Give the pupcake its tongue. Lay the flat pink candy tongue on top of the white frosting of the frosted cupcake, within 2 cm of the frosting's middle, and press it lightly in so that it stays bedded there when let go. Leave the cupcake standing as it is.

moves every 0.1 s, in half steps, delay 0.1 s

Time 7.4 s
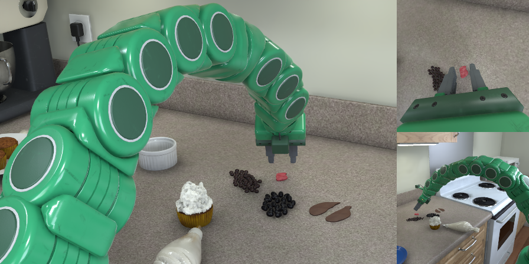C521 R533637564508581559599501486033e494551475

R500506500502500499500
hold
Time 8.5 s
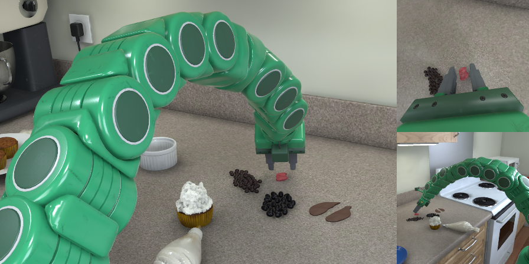C521 R533641565509580559599500486033e494554476

R501508502
R500510503501500502500
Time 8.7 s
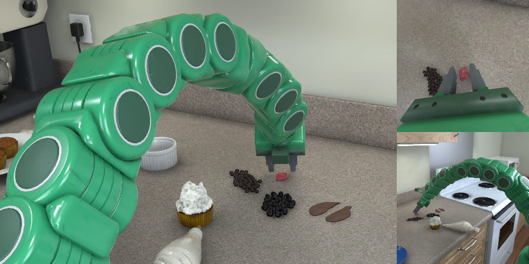C521 R533642565509580559599500486033e494554477

R500510503
R500510500
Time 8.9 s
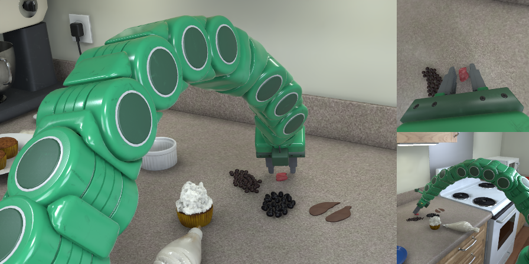C521 R533643566508580560599501486033e495555477

R500510500
R500508500
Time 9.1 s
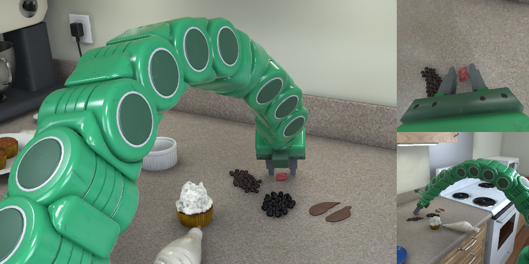C521 R533644566508580560599500486033e495556477

R500506500
R500506500
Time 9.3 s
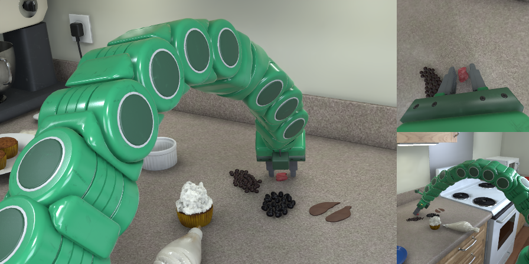C521 R533645566508580560599500486033e495556477

R499504498
R500500500
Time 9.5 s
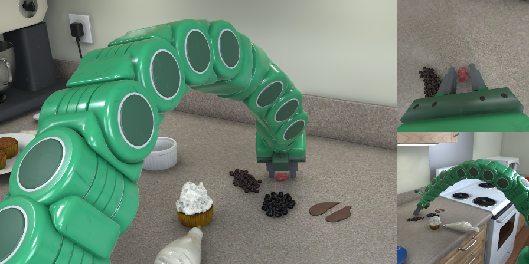C521 R533646566508580560599500486033e495557477

R500500500
hold
hold
